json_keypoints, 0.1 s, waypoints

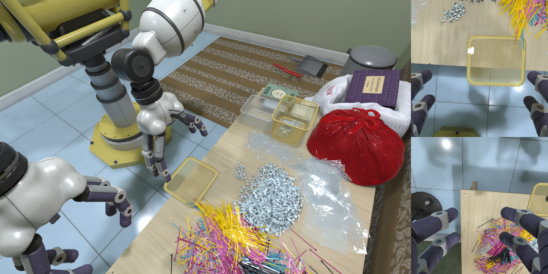R 786 -451 606, 17 2 -99, -14 99 0, 88, tips 30 -57 234, 29 57 235, -29 57 235, -29 -57 235. L 698 -111 486, 25 4 -97, 10 -100 -2, 200, tips 30 113 234, 29 -113 234, -29 -113 234, -29 113 234. Camera 1078 -365 1080, -45 46 -77, 78 63 -7
{"right": {"points": [765.8, -453.7, 724.1, 793.6, -504.5, 605.9, 778.8, -397.3, 605.9], "thumb": [29.6, -56.6, 234.4], "index": [29.5, 57.3, 234.7], "middle": [-29.5, 56.5, 234.8], "ring": [-29.5, -56.9, 234.7]}, "left": {"points": [668.2, -115.9, 602.1, 708.6, -220.6, 484.0, 687.5, -1.4, 487.9], "thumb": [29.7, 113.1, 234.3], "index": [29.5, -112.8, 234.4], "middle": [-29.5, -112.9, 234.4], "ring": [-29.5, 113.2, 234.4]}}

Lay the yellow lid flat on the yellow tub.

{"right": {"points": [764.4, -453.5, 723.6, 793.5, -504.2, 605.4, 779.0, -396.0, 605.8], "thumb": [29.5, -57.1, 234.2], "index": [29.5, 57.5, 235.1], "middle": [-29.5, 56.8, 234.9], "ring": [-29.5, -56.8, 234.9]}, "left": {"points": [661.3, -153.4, 570.7, 701.7, -260.4, 454.7, 682.9, -40.9, 454.9], "thumb": [29.7, 113.0, 234.4], "index": [29.5, -113.0, 234.3], "middle": [-29.5, -112.5, 234.1], "ring": [-29.5, 112.5, 234.1]}}
